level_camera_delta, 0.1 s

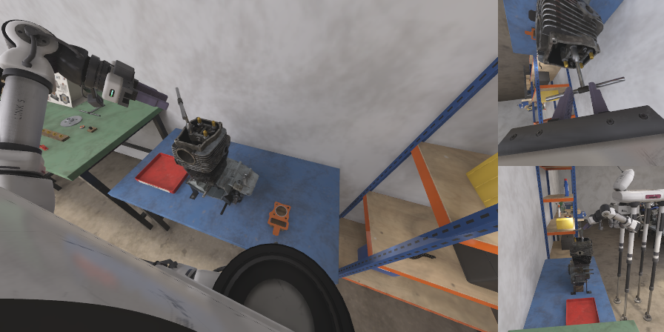R -241 238 437, 71 63 30, -35 -5 93, 30. Base. Head 21 50. Camera 793, 0 77 64, 100 0 0

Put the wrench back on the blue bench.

R515523508499494488500 B500500500 E501500
